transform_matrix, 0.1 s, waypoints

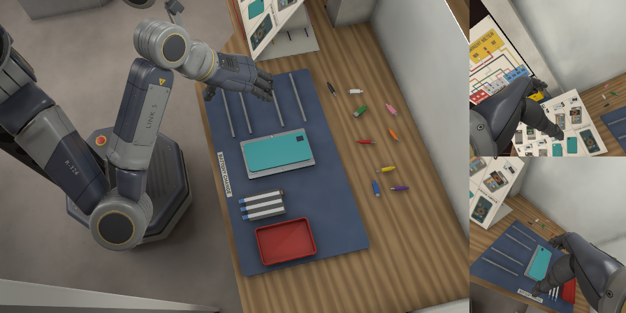R 468 -208 229, 0 0 -100, 100 0 0, 96, tips 15 -12 123, 21 106 124, 4 106 125, -13 107 122, -28 104 102. L 565 88 383, 35 -16 -92, -94 -6 -35, 96, tips 15 12 123, 21 -106 124, 4 -106 125, -13 -107 122, -28 -104 102. Base. Camera 402 -625 920, 4 37 -93, 98 -21 -4
right matrix: 0.000 1.000 -0.002 0.468 1.000 0.000 0.002 -0.208 0.002 -0.002 -1.000 0.229; gripper: 0.096; thumb: 0.015 -0.012 0.123; index: 0.021 0.106 0.124; middle: 0.004 0.106 0.125; ring: -0.013 0.107 0.122; little: -0.028 0.104 0.102
left matrix: -0.003 -0.935 0.355 0.565 -0.985 -0.058 -0.160 0.088 0.170 -0.350 -0.921 0.383; gripper: 0.096; thumb: 0.015 0.012 0.123; index: 0.021 -0.106 0.124; middle: 0.004 -0.106 0.125; ring: -0.013 -0.107 0.122; little: -0.028 -0.104 0.102
base: 0.000 0.000 0.000

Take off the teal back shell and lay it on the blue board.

right matrix: 0.000 1.000 -0.001 0.469 1.000 0.000 0.001 -0.208 0.001 -0.001 -1.000 0.228
left matrix: -0.092 -0.930 0.356 0.531 -0.971 0.004 -0.239 0.023 0.221 -0.368 -0.903 0.383
